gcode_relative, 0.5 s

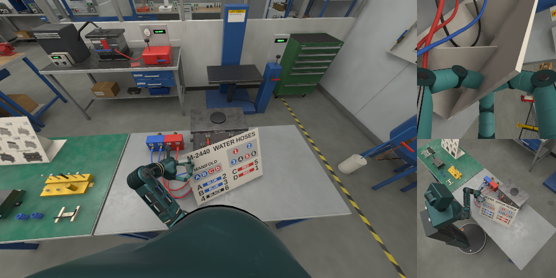R 386 155 203, 44 -76 -48, -60 -64 48, 1, tips 0 -12 137, 6 4 135, -6 3 136. Base. Camera 103 15 800, 61 14 -78, 22 -98 0

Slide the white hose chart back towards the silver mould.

G91 G1 X-11.8 Y-16.2 Z-0.8 A0.3 B0.0 C-0.6 S9.8
